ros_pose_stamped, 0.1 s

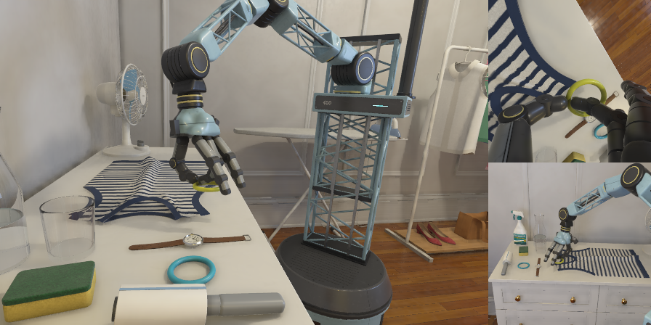R 882 -127 879, 0 17 -99, -3 99 17, 4, tips 0 -16 158, 30 99 174, 0 11 160, -30 100 174. Camera 1367 308 1084, -82 -52 -23, -55 83 6
pose: {position: {x: 0.8824, y: -0.1269, z: 0.8789}, orientation: {x: -0.014, y: 0.996, z: 0.084, w: 0.002}}
gripper: {position: 0.0039}
thumb: {thumb_x: 0.0000, thumb_y: -0.0157, thumb_z: 0.1580}
index: {index_x: 0.0303, index_y: 0.0994, index_z: 0.1737}
middle: {middle_x: 0.0000, middle_y: 0.0115, middle_z: 0.1602}
ring: {ring_x: -0.0303, ring_y: 0.0996, ring_z: 0.1738}

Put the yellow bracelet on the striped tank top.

pose: {position: {x: 0.8589, y: -0.1780, z: 0.8797}, orientation: {x: -0.012, y: 0.996, z: 0.085, w: -0.001}}
gripper: {position: 0.0000}
thumb: {thumb_x: 0.0000, thumb_y: -0.0117, thumb_z: 0.1560}
index: {index_x: 0.0303, index_y: 0.0974, index_z: 0.1747}
middle: {middle_x: 0.0000, middle_y: 0.0045, middle_z: 0.1562}
ring: {ring_x: -0.0303, ring_y: 0.0976, ring_z: 0.1748}
